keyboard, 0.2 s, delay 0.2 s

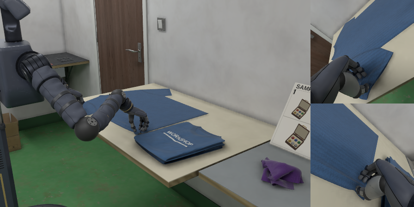R -100 672 1589, 3 100 1, 82 -3 58, 16, tips 15 31 125, 21 62 126, 4 62 126, -12 62 122, -27 67 110. L -472 673 1908, 3 100 2, -81 3 -58, 19, tips 14 -27 124, 21 -61 126, 4 -63 125, -12 -62 122, -27 -66 110. Base. Camera 1489, -1 32 95, 100 2 0

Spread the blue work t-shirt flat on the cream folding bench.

R> d2 x16 thumb 0 3 0 index 0 -3 0 middle 0 -3 0 ring 0 -3 0 little 0 -4 0 L> d1 w1 x15 thumb -1 -1 0 index 0 2 0 middle 0 3 0 ring 0 3 0 little 0 4 0
